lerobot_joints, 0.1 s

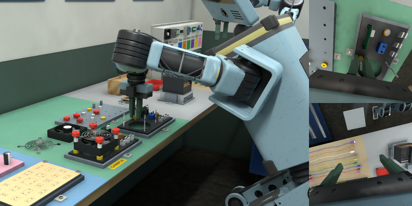R joints 45 126 3 102 128 -96 12, 376 -480 274, 0 0 -100, 0 100 0, 110. L joints 146 43 -115 117 -79 75 -22, 465 195 37, 0 0 -100, -100 1 0, 16. Torso joints 297. Base. Camera -185 1335 470, 43 -86 -28, -89 -46 4
{"right_j1.pos": 45.0, "right_j2.pos": 125.9, "right_j3.pos": 3.5, "right_j4.pos": 102.4, "right_j5.pos": 128.0, "right_j6.pos": -96.1, "right_j7.pos": 12.1, "right_grip.pos": 100, "left_j1.pos": 146.3, "left_j2.pos": 43.3, "left_j3.pos": -114.6, "left_j4.pos": 116.6, "left_j5.pos": -79.3, "left_j6.pos": 75.4, "left_j7.pos": -22.0, "left_grip.pos": 14, "t1.pos": 297.0, "forward.pos": 0.0, "left.pos": 0.0, "turn_left.pos": 0.0}

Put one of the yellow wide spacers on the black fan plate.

{"right_j1.pos": 44.8, "right_j2.pos": 125.9, "right_j3.pos": 3.5, "right_j4.pos": 102.4, "right_j5.pos": 128.0, "right_j6.pos": -96.0, "right_j7.pos": 12.1, "right_grip.pos": 100, "left_j1.pos": 145.3, "left_j2.pos": 43.2, "left_j3.pos": -115.0, "left_j4.pos": 116.6, "left_j5.pos": -80.3, "left_j6.pos": 74.6, "left_j7.pos": -21.7, "left_grip.pos": 0, "t1.pos": 297.1, "forward.pos": -0.1, "left.pos": 0.0, "turn_left.pos": 0.0}
